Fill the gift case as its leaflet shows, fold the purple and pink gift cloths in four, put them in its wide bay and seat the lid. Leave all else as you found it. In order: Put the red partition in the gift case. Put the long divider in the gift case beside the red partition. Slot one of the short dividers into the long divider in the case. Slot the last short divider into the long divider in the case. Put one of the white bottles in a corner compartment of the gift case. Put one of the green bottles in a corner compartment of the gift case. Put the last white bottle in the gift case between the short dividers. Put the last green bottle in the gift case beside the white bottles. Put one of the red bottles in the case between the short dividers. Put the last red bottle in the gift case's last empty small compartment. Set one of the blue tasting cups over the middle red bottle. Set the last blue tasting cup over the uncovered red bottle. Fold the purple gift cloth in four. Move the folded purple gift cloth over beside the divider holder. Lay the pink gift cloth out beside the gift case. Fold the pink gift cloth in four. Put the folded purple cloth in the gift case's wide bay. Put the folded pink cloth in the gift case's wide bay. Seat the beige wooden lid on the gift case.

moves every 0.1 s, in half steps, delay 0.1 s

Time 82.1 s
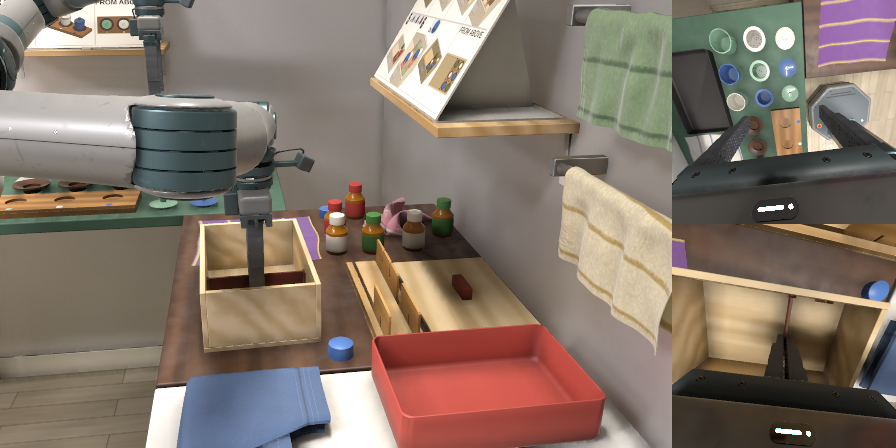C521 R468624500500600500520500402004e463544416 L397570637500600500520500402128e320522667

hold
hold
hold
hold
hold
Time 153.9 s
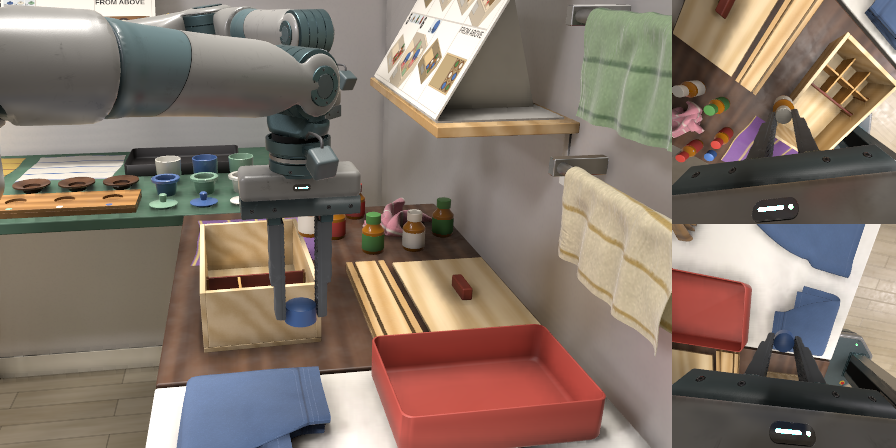C521 R491597426500600500402500481036e429517369 L489593523500600500444500417029e438531591

L485494379
L485494382
L485496386
L487498397
L487500409e502498413
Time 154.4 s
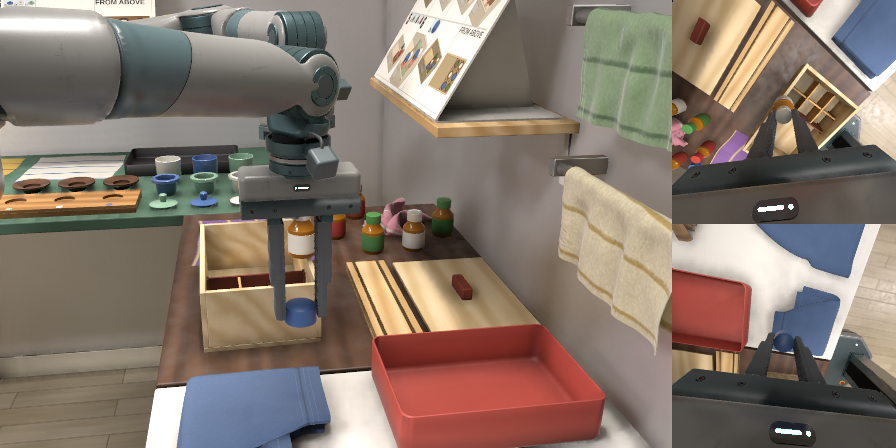C521 R491597426500600500402500481036e429517369 L486592499499600500444500417029e442530571

L490502428
L493504448
L496504467
L497502481
hold
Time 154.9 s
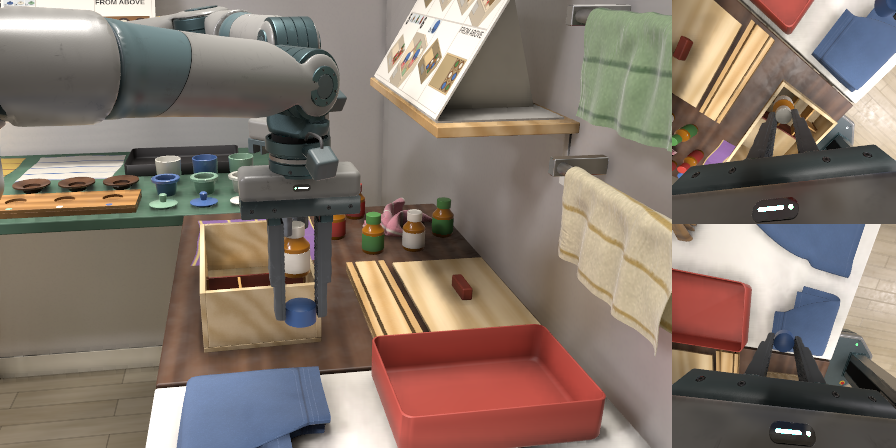C521 R491597426500600500402500481036e429517369 L485593484500600500444500417029e442530558

hold
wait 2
L496498500
L496502500
L497506499
L497508499
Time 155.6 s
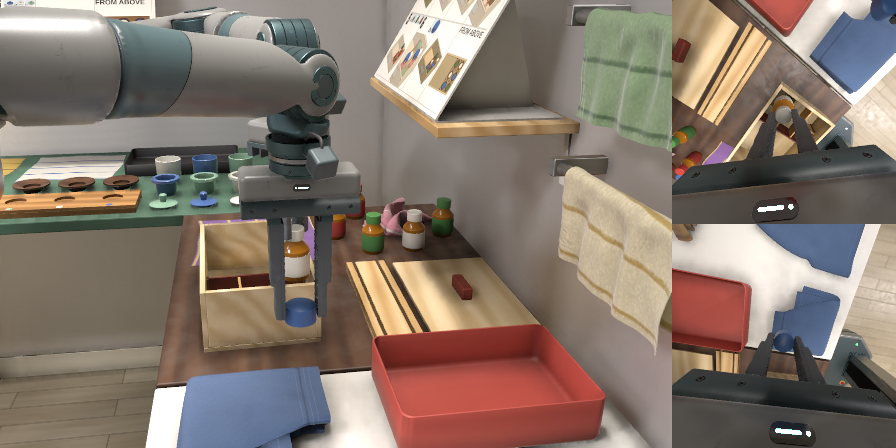C521 R491597426500600500402500481036e429517369 L485594483500600500444500417029e442530557

L498510501
L497512502
L497514502
L497514502
L497512502
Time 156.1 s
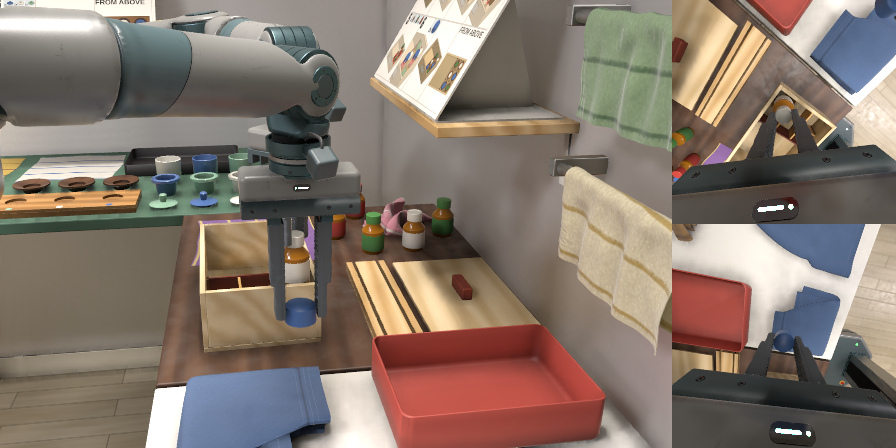C521 R491597426500600500402500481036e429517369 L485597483500600500444500417029e442532557

L498512501
L498512501
L497512502
L497512502
L497512502
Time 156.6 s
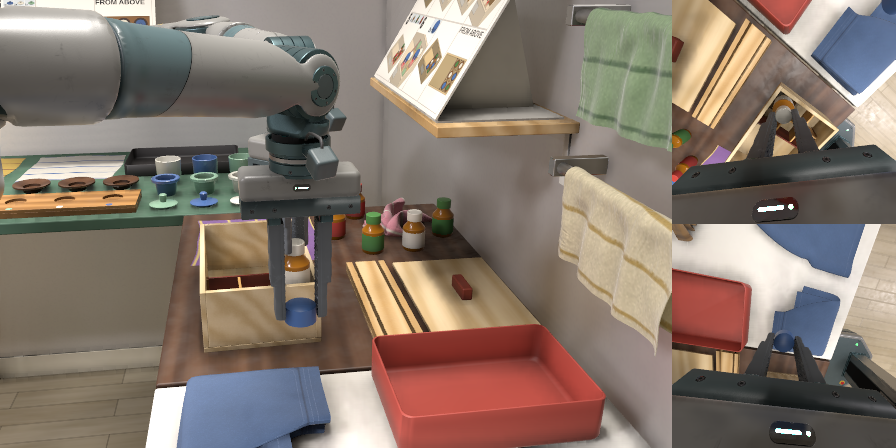C521 R491597426500600500402500481036e429517369 L485600483500600500444500417029e442534557

L497514502
L497514502
L497514502
L498512501
L498512501
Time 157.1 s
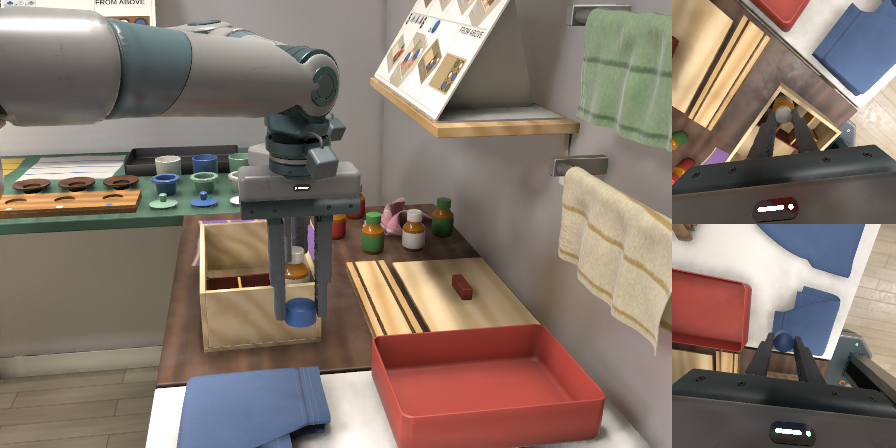C521 R491597426500600500402500481036e429517369 L484603483500600500444500417029e442536557

L498512501
L498512501
L497512502
L497512502
L497514502
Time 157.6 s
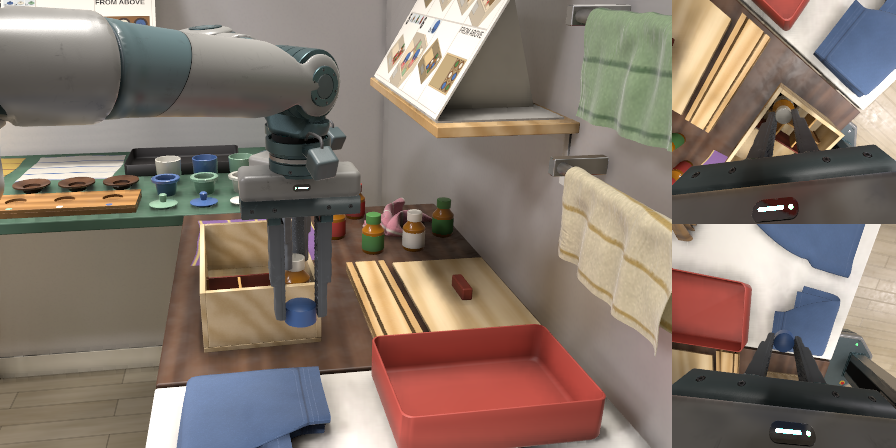C521 R491597426500600500402500481036e429517369 L485606483500600500444500417029e442538557

L497514502
L497514502
L498512501
L498512501
L498512501
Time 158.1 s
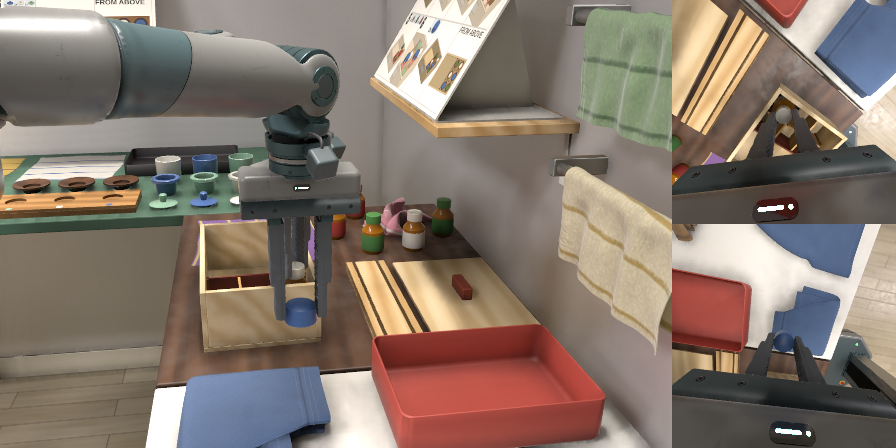C521 R491597426500600500402500481036e429517369 L484609483500600500444500417029e443540557

L497512502
L497512502
L497512502
L498514501
L498514501
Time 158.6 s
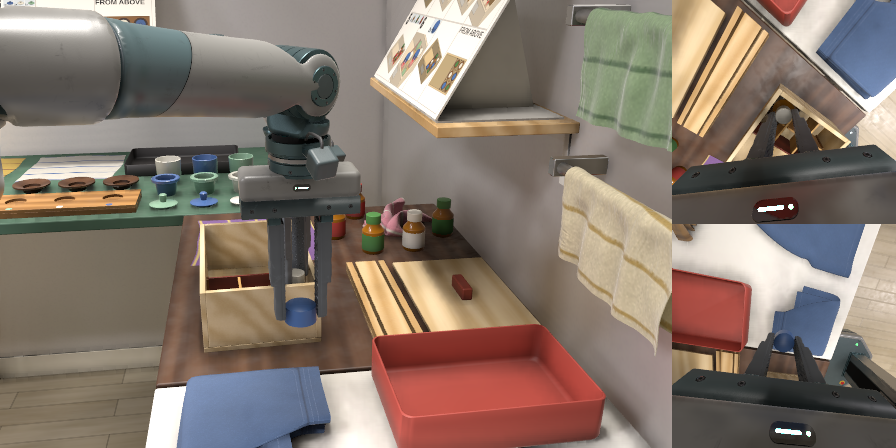C521 R491597426500600500402500481036e429517369 L485612483500600500444500417029e443542557

L498512501e501504490
L497512502
L497512502
L497512502
L498512501
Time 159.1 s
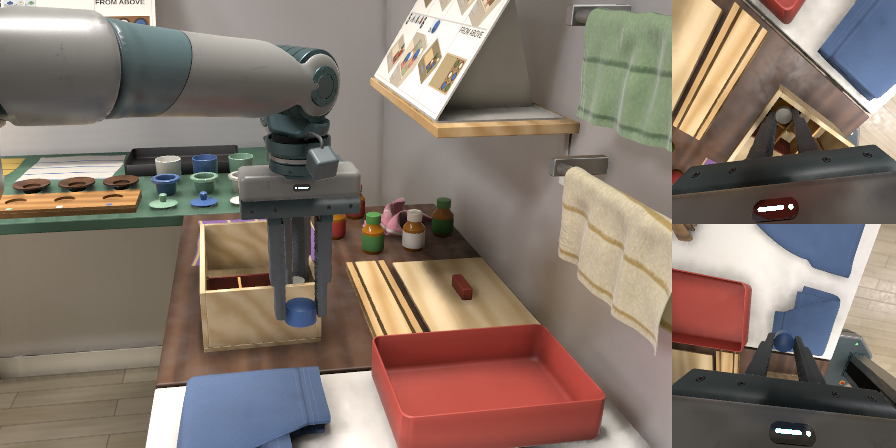C521 R491597426500600500402500481036e429517369 L485615483500600500444500417029e443543557

hold
L498498501
hold
hold
hold
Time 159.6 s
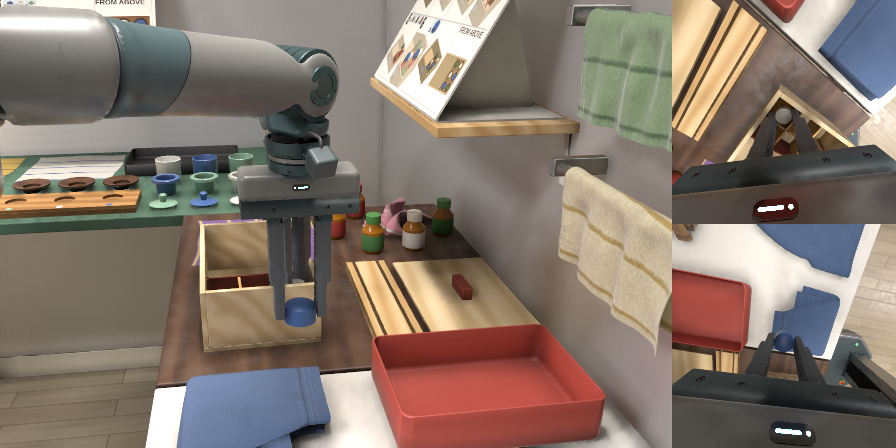C521 R491597426500600500402500481036e429517369 L485616483500600500444500417029e443544557

hold
hold
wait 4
L498498501499498498510
L498496501
L497494502
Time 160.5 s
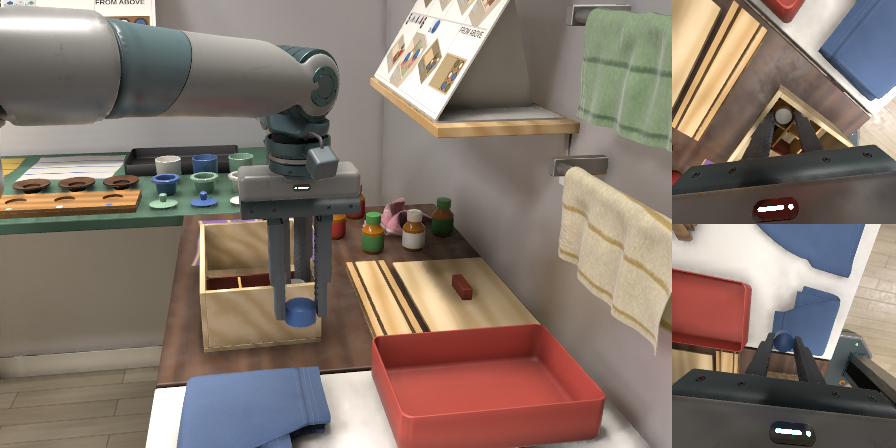C521 R491597426500600500402500481036e429517369 L485616483500600500445500417039e443544557

L497490502
L496482500500500500500
L496474500
L494468502
L495462503500500500494
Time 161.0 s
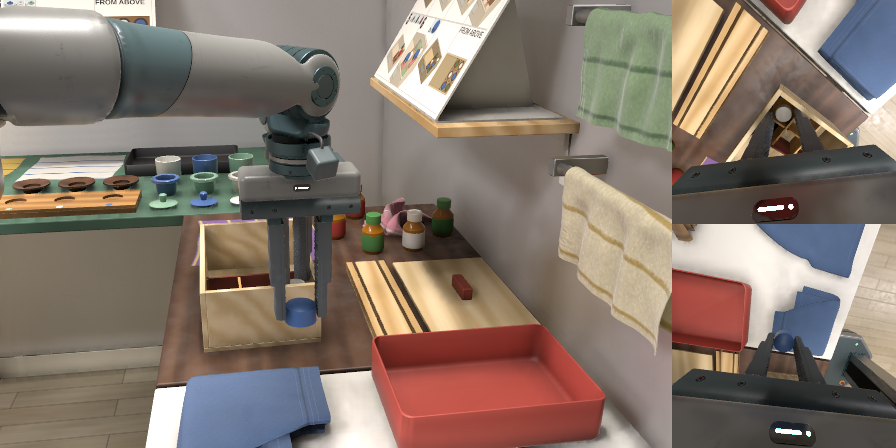C521 R491597426500600500402500481036e429517369 L484614483500600500445500417039e443542558

L495458503
L495462503
L497468502
L497480502
L497488502
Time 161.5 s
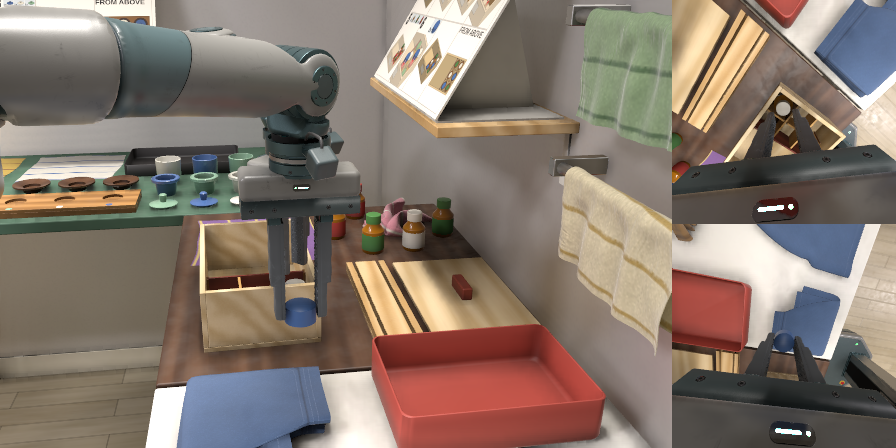C521 R491597426500600500402500481036e429517369 L484607483500600500445500417033e443539558

hold
hold
hold
L500498512499498498500
L504498521501494497503
L511498543500488496500
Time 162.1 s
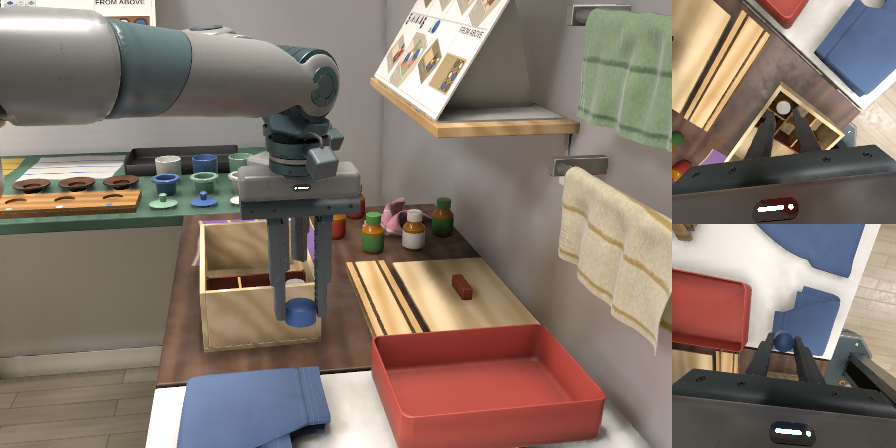C521 R491597426500600500402500481036e429517369 L484606484500600500445500416033e443538558

L515498561498482494503
L522496583497476492500e498494575
L525496600498470489500e495492586
L529496609497468488500e492492592
L529498614497466488504e486496598
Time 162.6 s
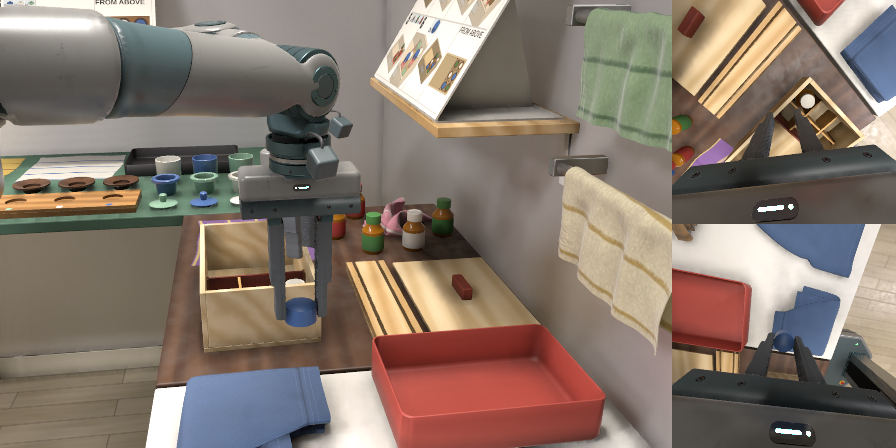C521 R491597427500600500402500481036e429517369 L488606497505600499458502409038e442537570

L532498615497466488500
L532496615497466488500
L529496614497466488500
L530496616497466488504
L530496616497466488500
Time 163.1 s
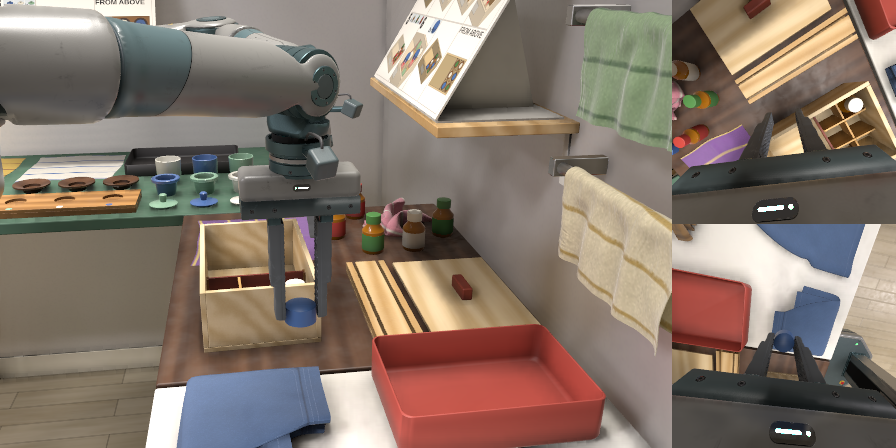C521 R491597427500600500402500481036e429517369 L495606520514599499480502402046e439536590

L530496616498466489500e473498574
L531498613498468489500
L532498610498468489500
L532502603498472489500
L534504595499476491503
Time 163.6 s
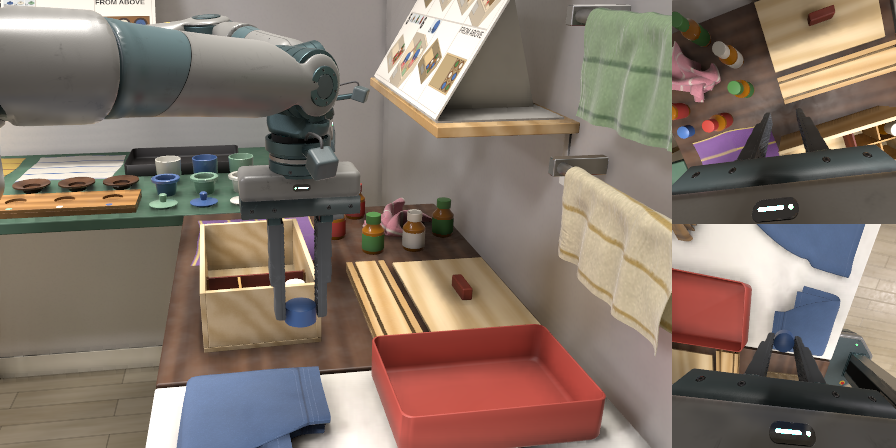C521 R491597426500600500402500481036e429517369 L502606542521598501503501400046e434536605

L537510581500480496500
L539514570501484497500
L539516563501488497500
L539518558501490497500
L536518553499492498500e502512499
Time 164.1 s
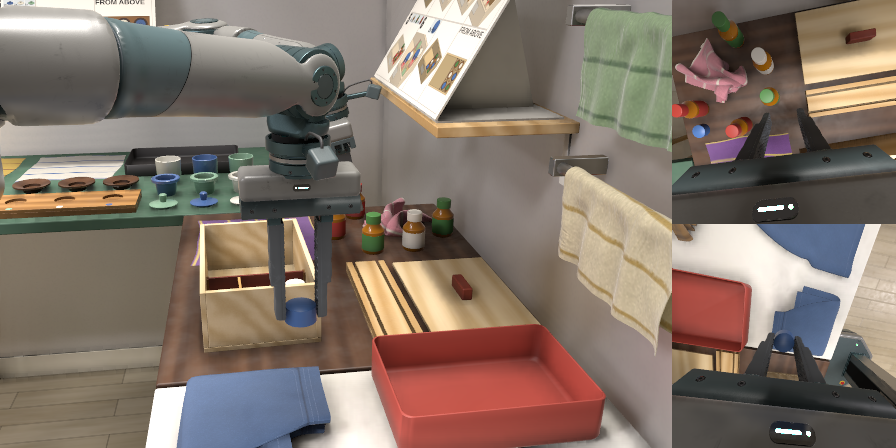C521 R491597426500600500402500481036e429517369 L510608557524597504515500401049e431539612

L532514546500494500500
L524510534500494500500
L515506524
hold
hold
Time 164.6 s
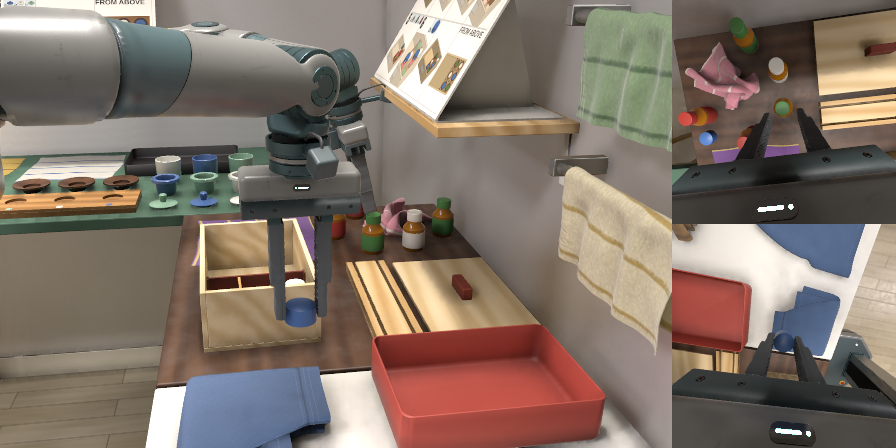C521 R491597426500600500402500481036e429517369 L516611564523597505519500402049e431540612

hold
L499498503
hold
hold
hold
L498502501
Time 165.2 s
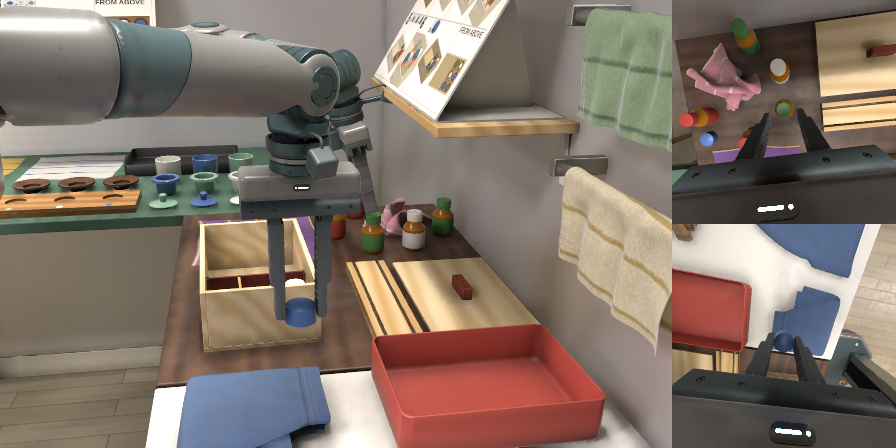C521 R491597426500600500402500481036e429517369 L516612565524597505520500402049e431541612

L498506501500500500497
L501516502
L504524502500500500497
L507530503
L507532503
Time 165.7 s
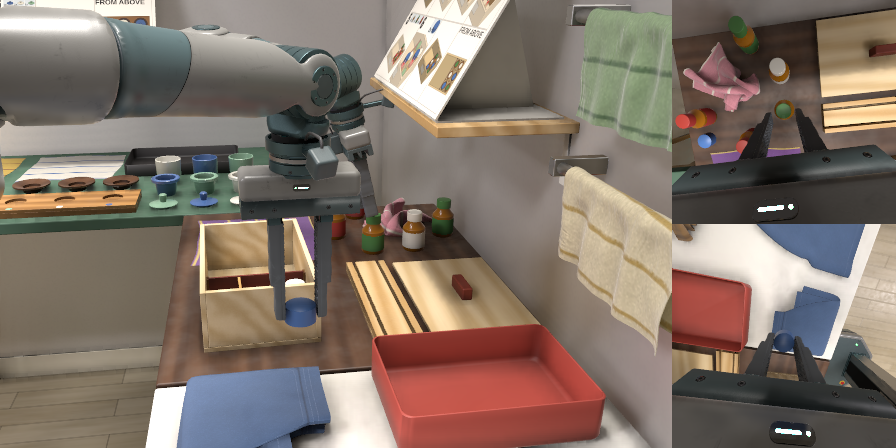C521 R491597426500600500402500481036e429517369 L517614565523597505520500402042e431542611

L504526502
L501518502
hold
hold
L498500501
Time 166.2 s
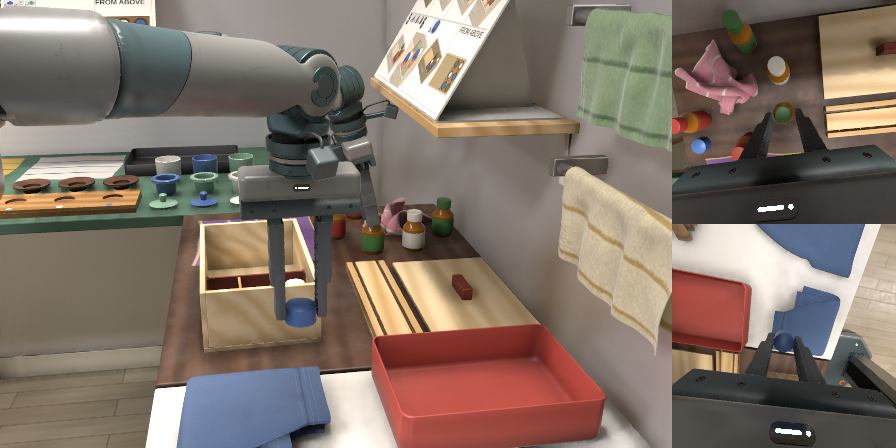C521 R491597427500600500402500481036e429517369 L518619565523597505520500402042e432545610

L498498501499500498493
hold
L498498501500500500494
hold
L498498501500500500493
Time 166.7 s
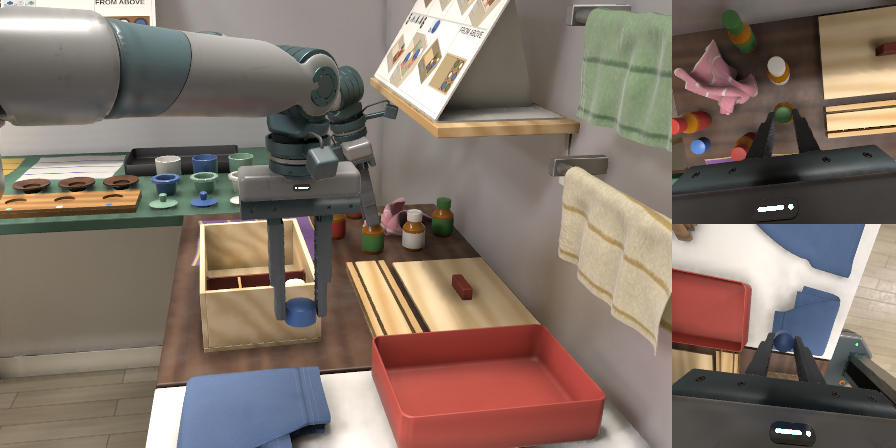C521 R491597427500600500402500481036e429517369 L518619565524597505520500402031e432545610

L497498502
hold
hold
L497498502500500500493
L497498502500500500504
hold
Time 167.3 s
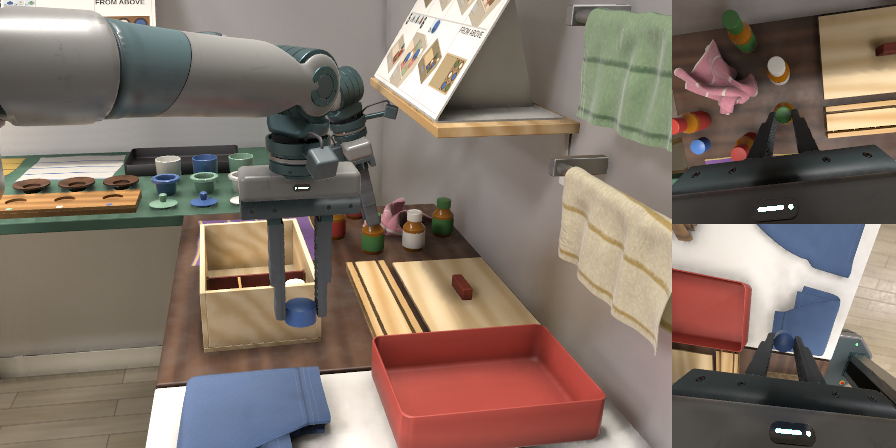C521 R491597426500600500402500481036e429517369 L518619565524597505520500402029e432545611

hold
hold
L498498501
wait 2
L498494501
L498490501
L496480500
L491468496
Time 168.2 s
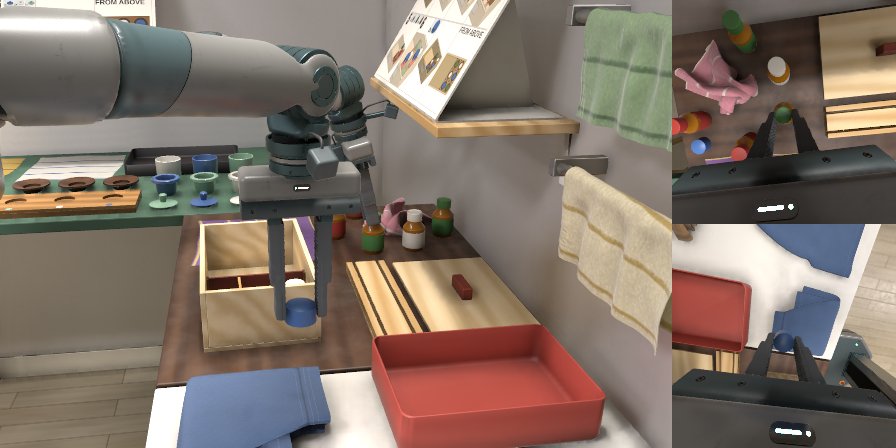C521 R491597427500600500402500481036e429517369 L518619565524597505520500402029e432545610

L479456492500504500500
L467446485500506500500
L452436476500510500500e487462520
L439432467500514500500e487456520
L430430464500516500500
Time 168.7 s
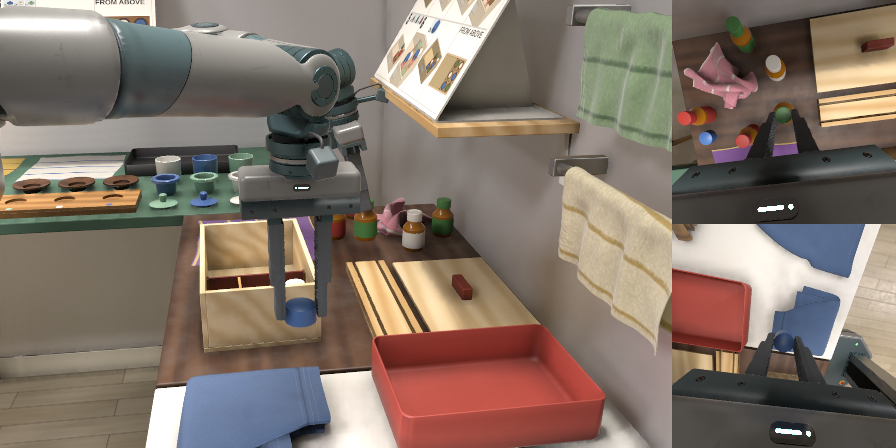C521 R491597427500600500402500481036e429517369 L513610562524597504516500401029e430541613

L425430464500516500500
L426432461500516500500
L428436460498518501500
L436446458499522503500
L445458457501528502500
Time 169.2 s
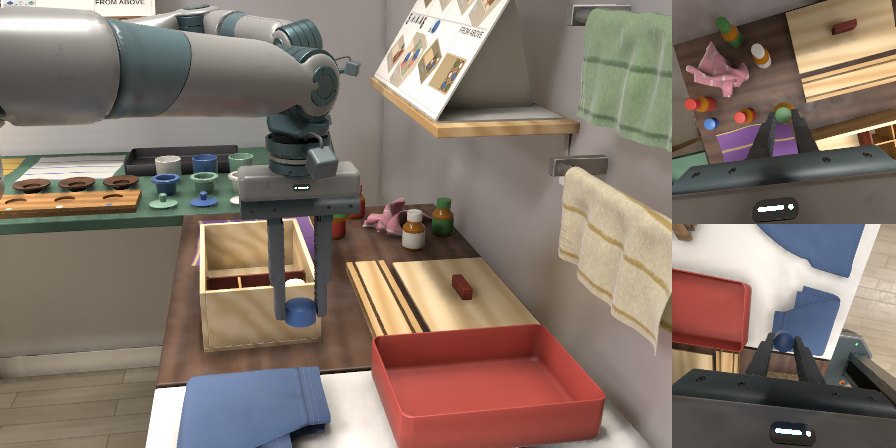C521 R491597427500600500402500481036e429517369 L499597555525597501505500400029e427532618

L457472454501534502500
L466484450500540500500e503492493
L472492449500542500500
L474496448498542501500
L474498448498544501500
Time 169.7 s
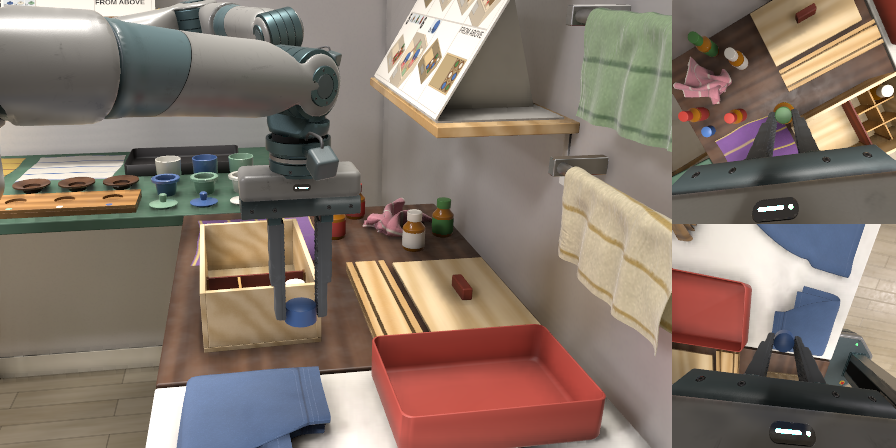C521 R491597427500600500402500481036e429517369 L492592545524597496480501402029e426529618

L474498448500544500500
L474496448500544500500
L474496448500544500500
L474496448500544500500
L474498448500544500500
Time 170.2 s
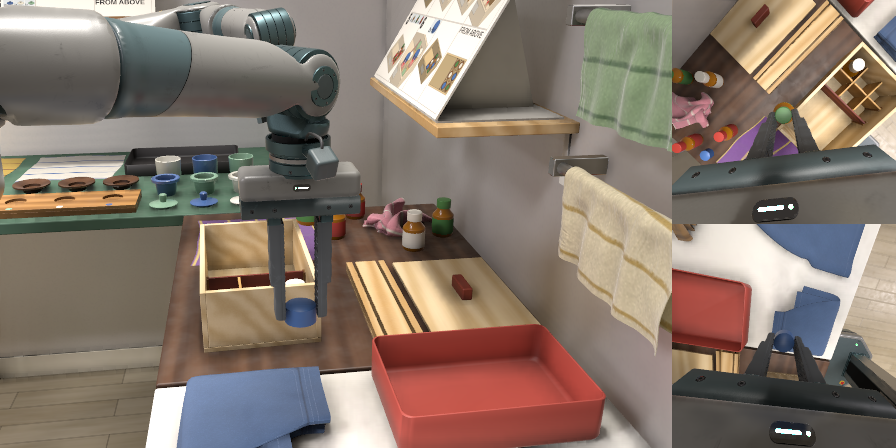C521 R491597426500600500402500481036e429517369 L487592534521597489452501412029e428530615

L474498448499542498500
L475498449497542499500
L474498450498542501500e513502475
L474498450500544500500e513502475
L472496449500544500500
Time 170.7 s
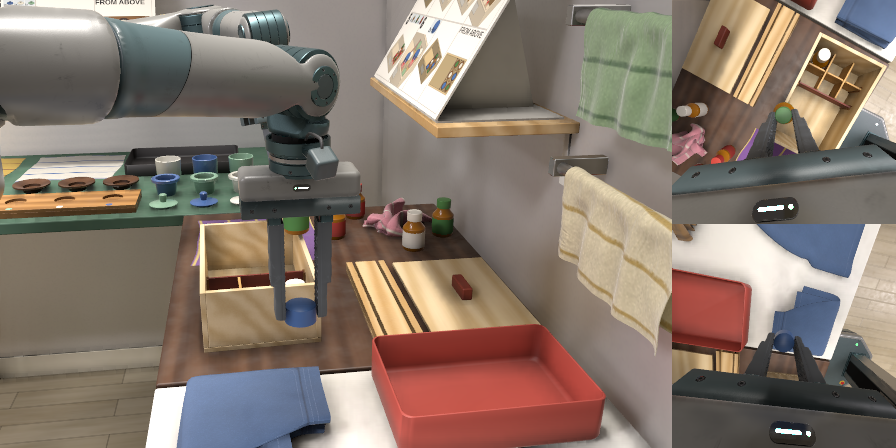C521 R491597427500600500402500481036e429517369 L482592524517597483428500430029e431532611

L472496449500544500500
L472496449500544500500
L474496450500544500500
L474496450500544500500
L474498450500544500500
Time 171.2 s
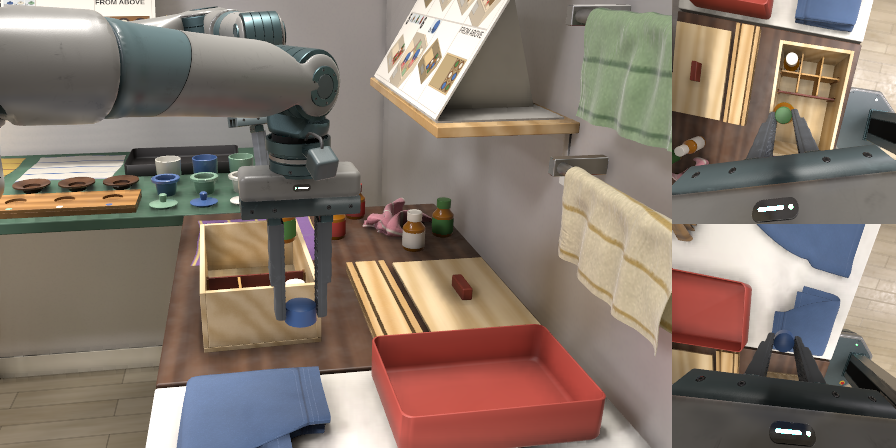C521 R491597426500600500402500481036e429517369 L477592514511597479411500455029e433533605

L474498450499544498500
L472498449499544498500
L472498449499542498500
L474496450500542500500
L474496450500542500500
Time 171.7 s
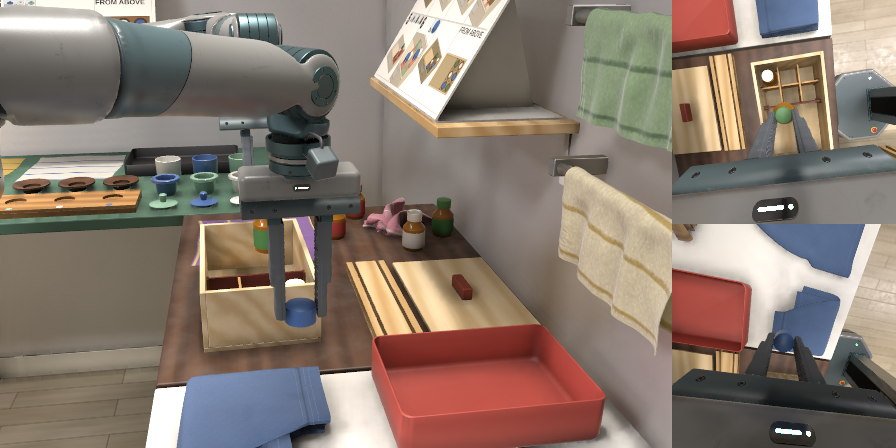C521 R491597427500600500402500481036e429517369 L472592503505597477401501483029e436534598

L472496452500544500500e515504453
L472498452500544500500e513502454
L472498452500544500500
L473498453500544500500
L472496452498544501500
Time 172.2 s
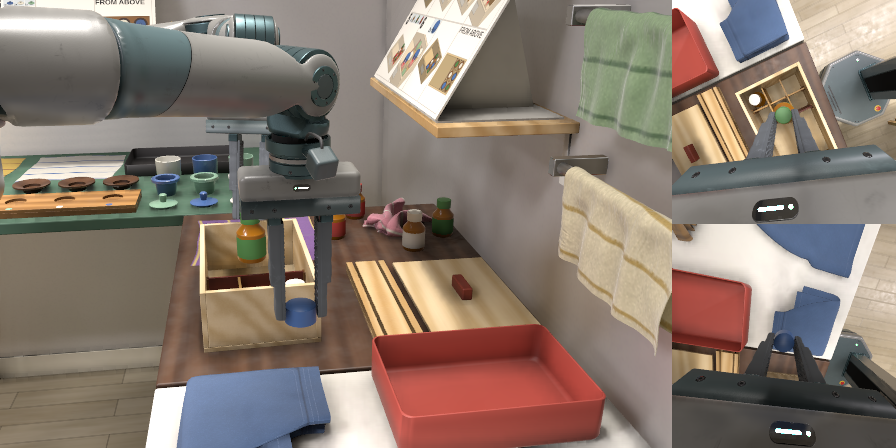C521 R491597426500600500402500481036e429517369 L467592494497597477401500513029e439535590

L475496452500542500500
L473498453500542500500
L475500452499540498500
L475502457499538498500
L478504462500532500500
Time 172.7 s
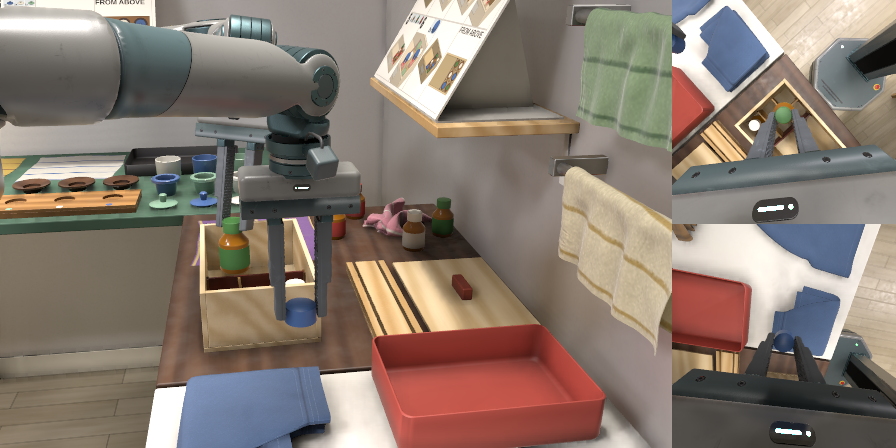C521 R491597426500600500402500481036e429517369 L463592484490597479409500542029e441536579

L481506467500524500500
L486506474500518500500
L489504483
L495500492500506500500
hold
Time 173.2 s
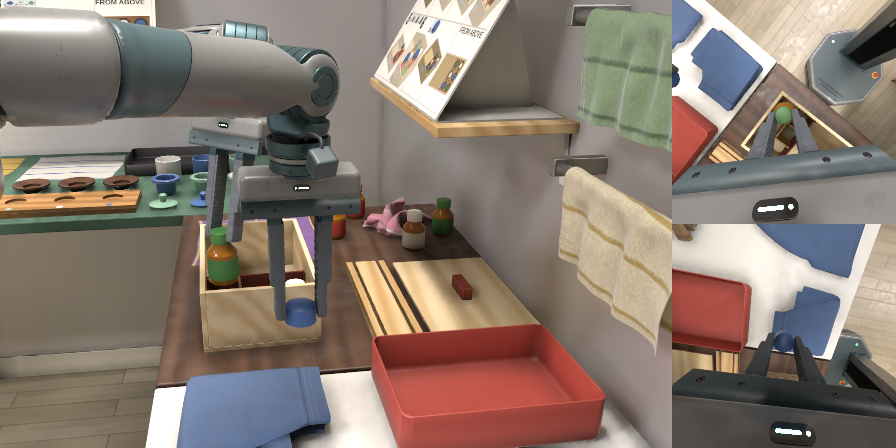C521 R491597426500600500402500481036e429517369 L460594478487597480416500554029e442538572

hold
L497498502
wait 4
L497500502
L497502502498500501500
L497506502
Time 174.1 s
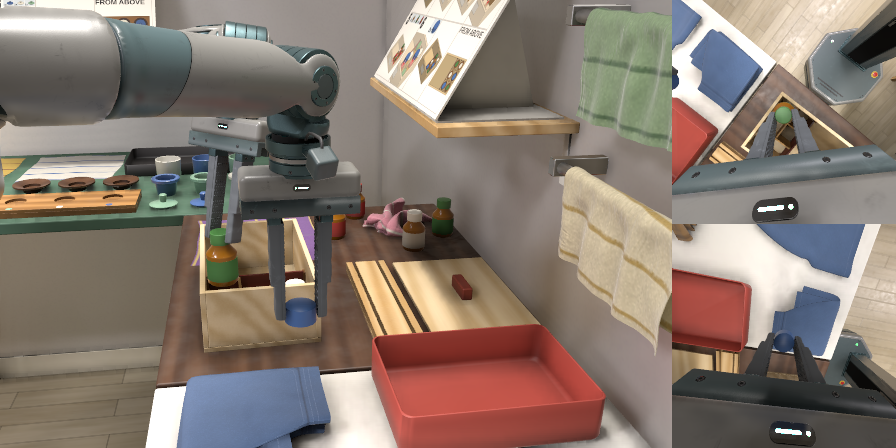C521 R491597426500600500402500481036e429517369 L460594478487597480417500555029e442538571

L498510504
L499512503
L498514501
L498514501
L496512500
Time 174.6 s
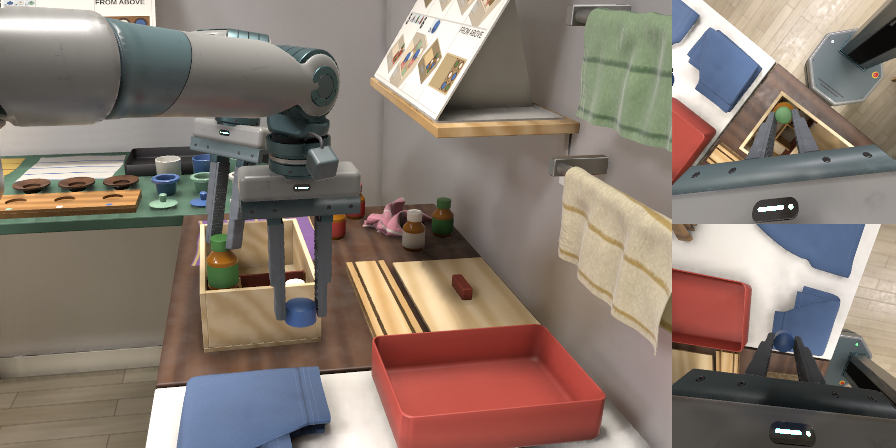C521 R491597427500600500402500481036e429517369 L460597478486597480417500555029e442540572

L497512502e499506503
L497512502e499504503
L498512501
L498512501
L498514501
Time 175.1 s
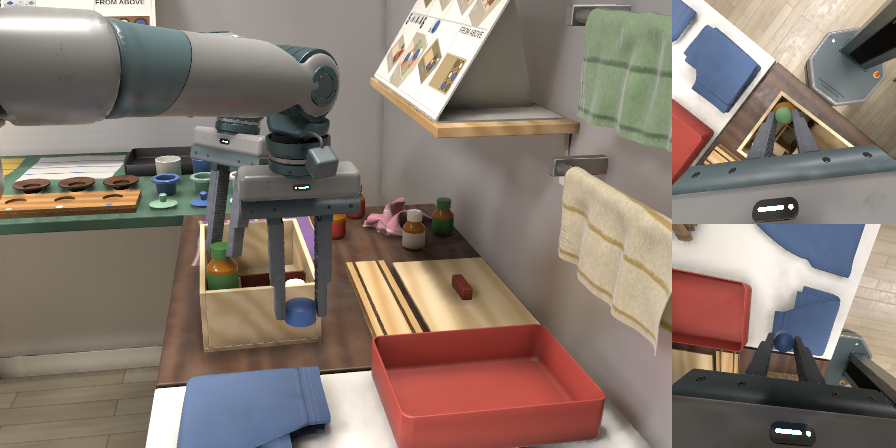C521 R491597427500600500402500481036e429517369 L460600478486597480417500555029e442541572

L497514502
L497512502499502498500
L497512502
L498512501
L498512501
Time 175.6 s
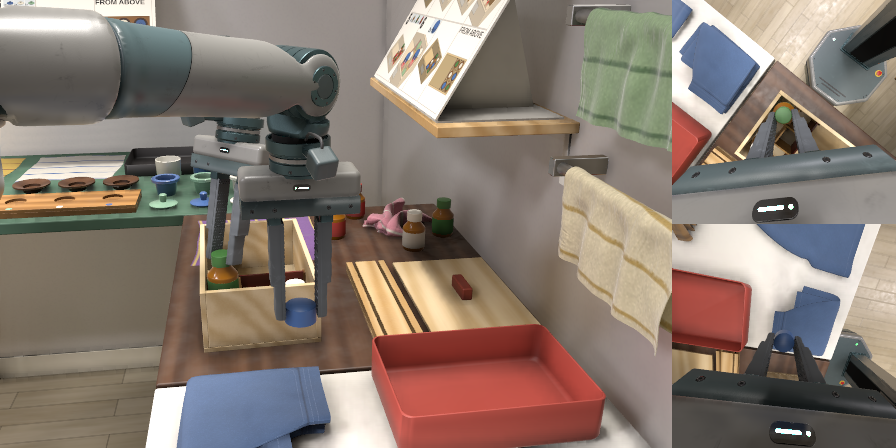C521 R491597427500600500402500481036e429517369 L460603478487597480417500556029e442543572

L498512501
L498512501
L497514502
L497514502
L497514502
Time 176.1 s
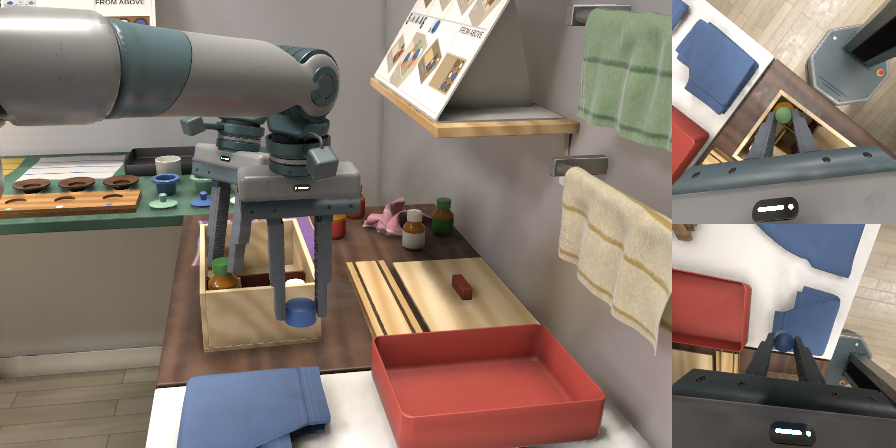C521 R491597426500600500402500481036e429517369 L460606478487597480417500556029e442545572

L498512501
L498512501
L498512501
L497514502
L497514502
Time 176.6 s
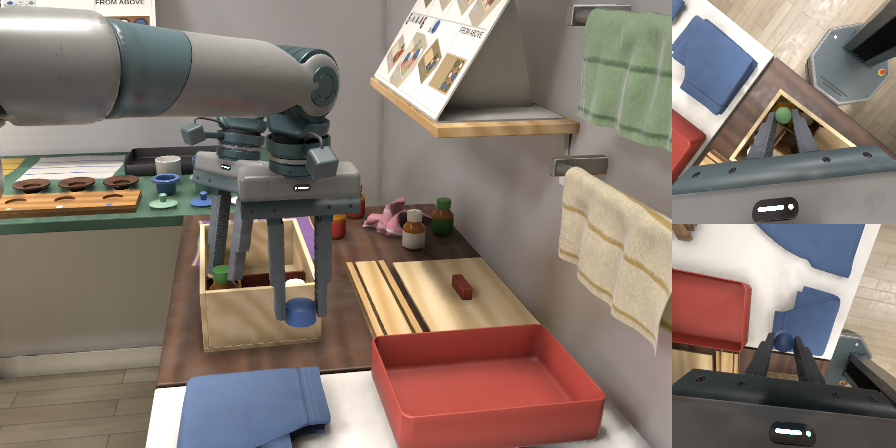C521 R491597426500600500402500481036e429517369 L460609478487597480417500556029e442547572

L497512502
L498512501
L498512501
L498512501
L498512501
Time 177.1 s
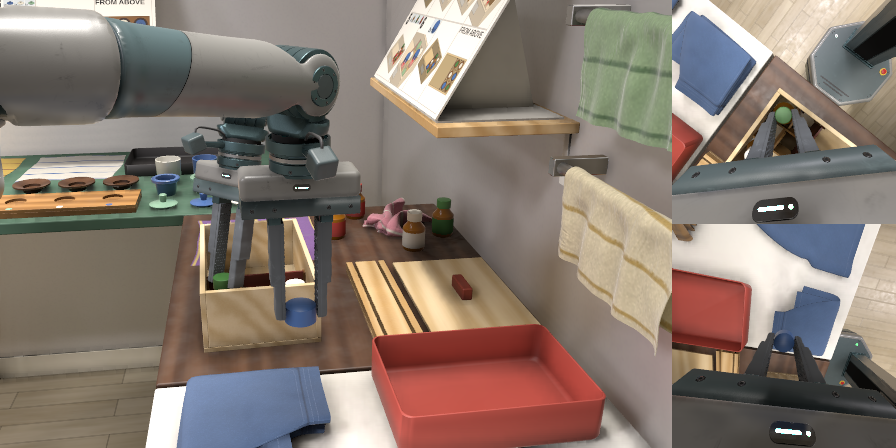C521 R491597426500600500402500481036e429517369 L460612478487597480417500556029e442549573

L498512501
L498514501
L497514502
L497514502
L497512502
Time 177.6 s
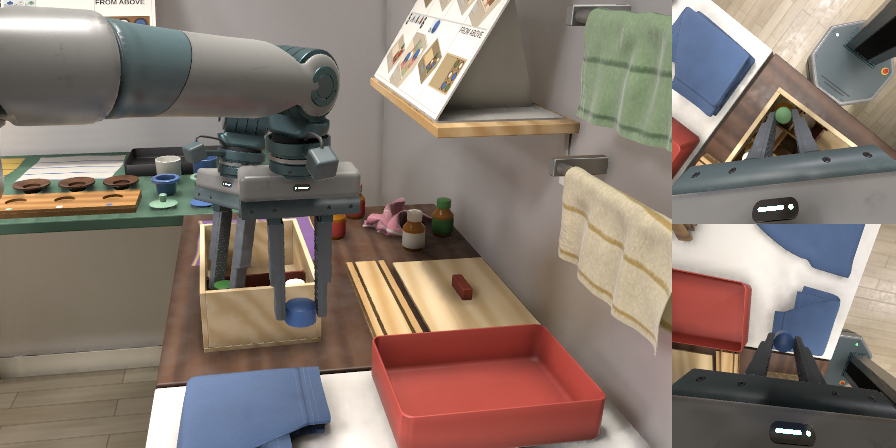C521 R491597426500600500402500481036e429517369 L460616478487597480417500556029e442551572

L497512502
L498510501
L498498501
hold
hold
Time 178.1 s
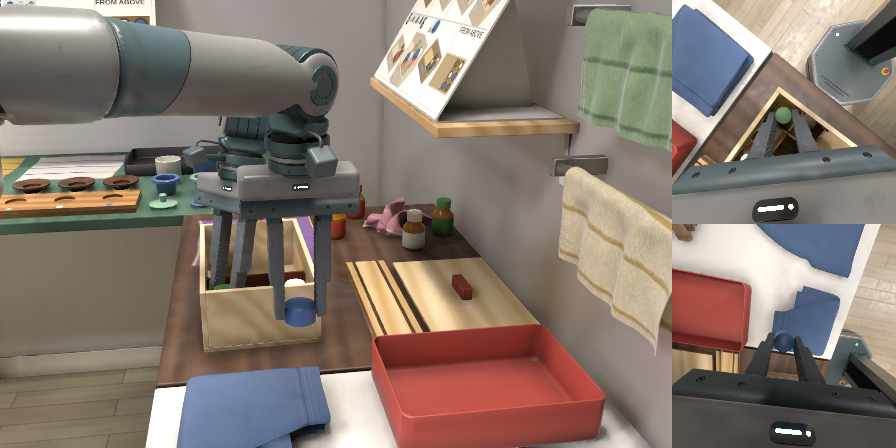C521 R491597427500600500402500481036e429517369 L460617478487597480417500556029e442553572

hold
hold
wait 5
L498498501500500500510
L498496501
L499494503
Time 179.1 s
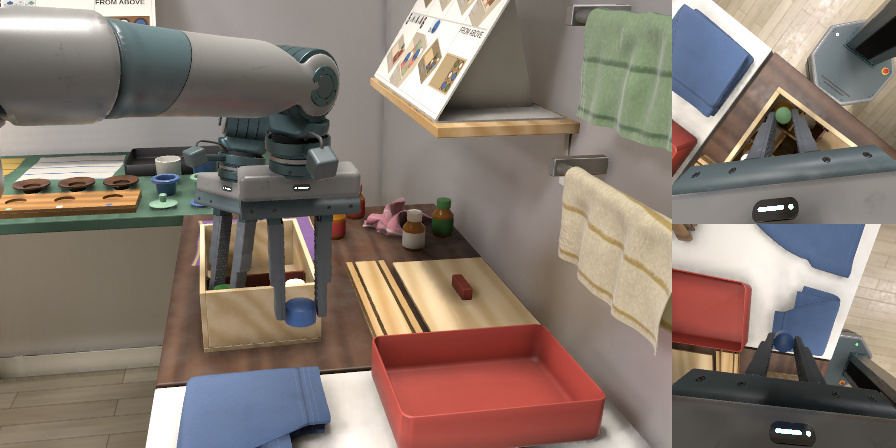C521 R491597426500600500402500481036e429517369 L460617478487597480417500556034e442553572

L498488504500500500494
L500482504
L500474507
L503466508
L504460510
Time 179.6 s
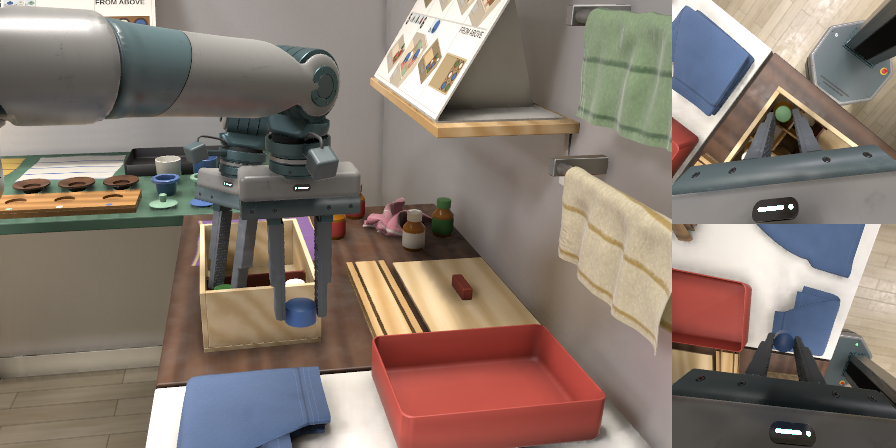C521 R491597426500600500402500481036e429517369 L460615478486597480417500556033e442551573

L504456510
L501462509
L500470507
hold
L499490503
